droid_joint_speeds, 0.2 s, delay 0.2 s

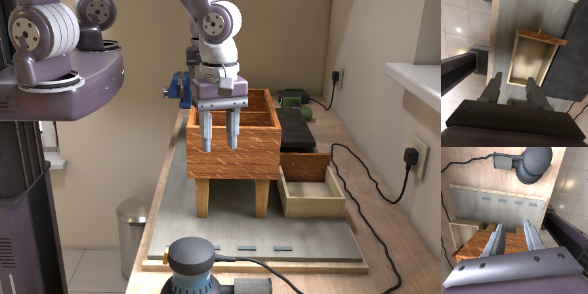R joints 18 4 52 83 -1 40 -125, 409 -304 265, 0 -1 -100, -95 -31 0, 40. L joints 21 11 44 105 0 20 -110, 351 301 210, 1 0 -100, 100 3 1, 52. Torso joints 911. Base. Camera 413 -1089 589, 0 92 -39, 100 1 1

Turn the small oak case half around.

[-0.65, -0.12, -0.13, 0.14, 0.00, 0.11, -0.65, 0.57, 0.00, -0.01, 0.06, -0.05, 0.00, 0.00, 0.00, 0.45, 0.007, 0.000, 0.000, 0.00]
